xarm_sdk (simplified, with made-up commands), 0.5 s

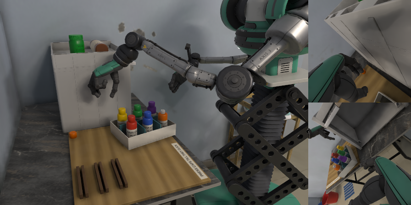R 305 -161 834, -4 98 -20, 93 -3 -37, 96, tips 15 -12 123, 21 106 124, 4 106 125, -13 107 122, -28 104 102. L 638 71 865, 7 -3 -100, -99 11 -7, 34, tips 15 -22 124, 23 -71 125, 7 -71 125, -10 -40 66, -21 -39 59. Base. Camera 528 879 1146, -8 -93 -37, -100 8 1
right.set_servo_cartesian([304.8, -161.0, 834.0, -118.1, -65.5, 28.5])
right.set_gripper_position(850)
right.move_thumb(15.0, -12.0, 123.1)
right.move_index(21.1, 105.7, 124.2)
right.move_middle(4.0, 106.3, 125.3)
right.move_ring(-12.5, 106.7, 121.6)
right.move_little(-28.1, 104.4, 102.2)
left.set_servo_cartesian([638.4, 70.9, 864.8, -175.9, -1.3, -96.5])
left.set_gripper_position(297)
left.move_thumb(14.7, -22.4, 124.1)
left.move_index(23.3, -71.3, 125.3)
left.move_middle(6.7, -70.7, 125.2)
left.move_ring(-9.6, -40.2, 65.9)
left.move_little(-21.0, -39.2, 59.5)
base.move(0.0, 0.0, 0.0)

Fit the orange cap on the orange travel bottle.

right.set_servo_cartesian([304.9, -161.0, 833.8, -118.1, -65.5, 28.5])
right.move_thumb(14.9, -12.0, 123.1)
left.set_servo_cartesian([745.7, 97.9, 852.6, -172.4, -1.8, -99.9])
left.set_gripper_position(296)
left.move_thumb(14.9, -23.2, 124.2)
left.move_index(23.3, -71.2, 125.4)
left.move_middle(6.6, -70.7, 125.1)
left.move_ring(-9.7, -40.2, 65.5)
left.move_little(-20.7, -39.3, 59.6)
base.move(0.1, -0.1, 0.0)
